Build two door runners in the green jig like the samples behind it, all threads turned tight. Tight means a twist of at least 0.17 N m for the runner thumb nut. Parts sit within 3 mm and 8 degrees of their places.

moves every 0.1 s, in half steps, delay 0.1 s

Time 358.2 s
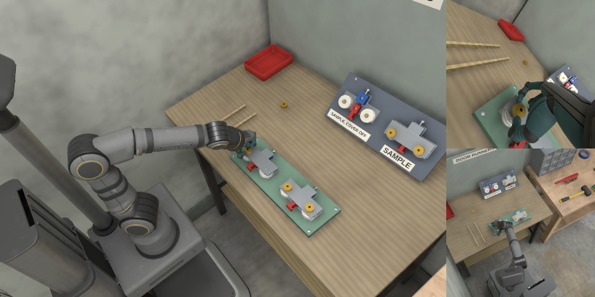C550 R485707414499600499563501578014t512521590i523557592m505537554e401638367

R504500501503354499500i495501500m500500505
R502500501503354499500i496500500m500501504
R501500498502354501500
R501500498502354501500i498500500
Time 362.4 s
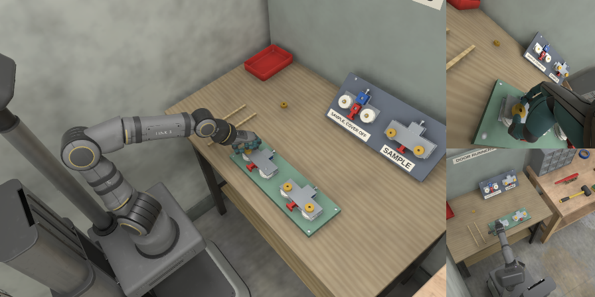C550 R485707414500600500598500520010t514523590i514555591m505538553e390640377

R501502498498500499500t503514494
R501502498498498499500t501507497i501493497
R501500498498490499500t499500500i500499500
R501500498500460500500t500499500i500501500
R502498501500426500500t500498500i500502500
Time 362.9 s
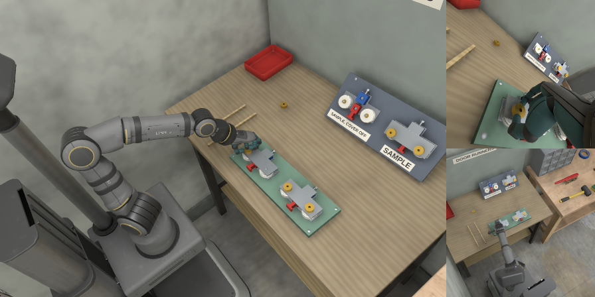C550 R485707414500600500598500521010t514523590i514555592m505538553e390640377

R502500501499396502500t500497500i500502499
R502500501500380500500t499497500
R502502501500368500500i500501500
R504500499501360498500
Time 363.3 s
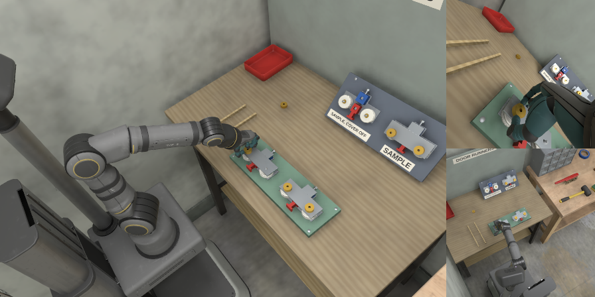C550 R485707414499600499576501565015t514520590i514558591m505538553e398638368

R506500502503356499500
R504498501503354499500m500499502
R502500501503354499500t501500500m500500505
R500500500503354499500m500500505
